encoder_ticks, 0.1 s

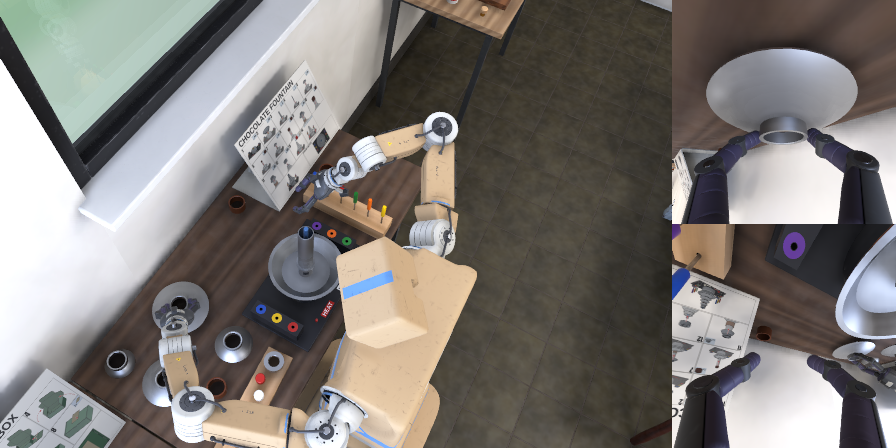R joints 134 66 -124 128 -51 -8 36, 450 -300 198, 58 27 -77, -42 91 0, 54, tips 0 -36 146, 0 35 146. L joints 91 25 -116 71 -19 3 7, 612 120 52, 50 -50 -70, 71 70 0, 50, tips 0 33 146, 0 -33 146. Torso joints 436. Base. Camera -33 489 1647, 20 -46 -87, -87 -48 5
3576,2797,633,3509,1466,1956,2456,54,0,-36,146,0,35,146,3084,2330,729,2854,1831,2084,2128,50,0,33,146,0,-33,146,436,0,0,2048

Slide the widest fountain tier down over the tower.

3577,2798,633,3510,1465,1957,2456,54,0,-36,146,0,35,146,3158,2352,744,2945,1777,2078,2157,35,0,27,144,0,-23,145,435,0,0,2048
